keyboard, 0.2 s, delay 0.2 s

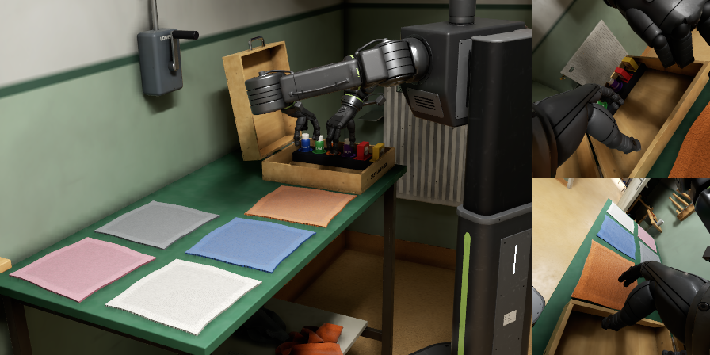R 197 573 1864, 0 100 0, -75 0 -66, 65, tips 12 0 105, 20 78 106, 6 78 106, -9 34 55, -18 33 50. L 98 574 1959, 0 100 0, -75 0 -66, 65, tips 13 -1 105, 20 -78 105, 5 -78 105, -9 -34 55, -18 -32 50. Base. Camera 1532, -1 33 94, 100 4 0

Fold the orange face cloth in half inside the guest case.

L> x1
